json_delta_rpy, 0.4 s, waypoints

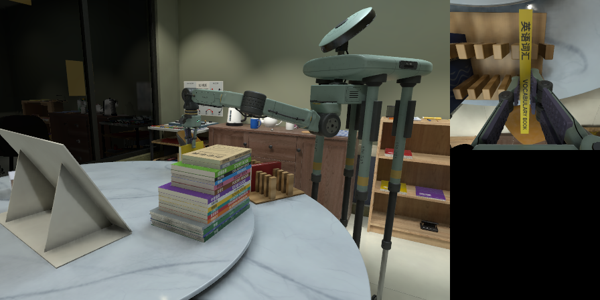R 723 -382 107, 0 0 -100, 55 -84 0, 14. Base. Camera 1203 956 379, -44 -88 -21, -90 45 1

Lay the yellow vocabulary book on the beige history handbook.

{"arm": {"position": {"x": 0.4, "y": 11.8, "z": 89.6}, "rotation": {"roll": -1.3, "pitch": -0.8, "yaw": 0.1}, "grip": 0.00}, "base": {"forward": 0.0, "left": 0.1, "turn_left": 0.0}}
